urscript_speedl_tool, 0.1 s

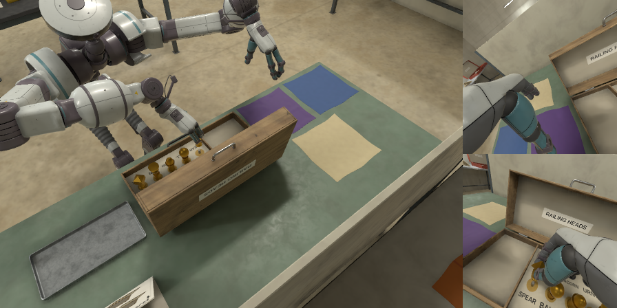R -175 918 807, 23 95 20, 66 0 -75, 6, tips 20 45 154, 30 72 155, 5 71 154. L 91 749 998, 0 100 0, -74 0 67, 119, tips 22 14 152, 30 -130 154, 6 -130 154. Base. Camera 1056, -3 79 61, 100 4 0

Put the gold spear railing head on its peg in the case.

speedl(in_tool([-0.022, -0.007, 0.077, 0.00, 0.00, 0.00]), a=5) # right
rq_move(255) # right
set_thumb([0.000, 0.000, 0.000]) # right
set_index([0.000, 0.000, 0.000]) # right
set_middle([0.000, 0.000, 0.000]) # right
speedl(in_tool([0.000, 0.000, 0.000, 0.00, 0.00, 0.00]), a=5) # left
rq_move(0) # left
set_thumb([0.000, 0.000, 0.000]) # left
set_index([0.000, 0.000, 0.000]) # left
set_middle([0.000, 0.000, 0.000]) # left
set_base([0.000, 0.000, 0.00])
